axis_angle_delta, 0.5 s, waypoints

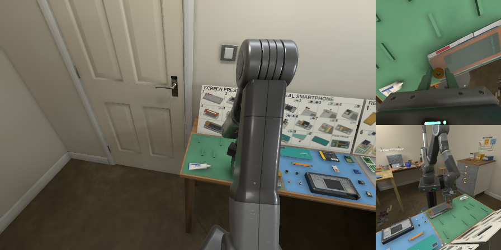R 461 171 51, 0 0 -100, 7 -100 0, 33. Base. Camera -99 52 726, 63 46 -63, 59 -81 0

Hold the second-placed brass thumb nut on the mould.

position: 0.0 0.0 -0.1; rotation: 0.05 0.00 -1.00 0.2; gripper: 0.0
base: 0.0 0.0 0.0
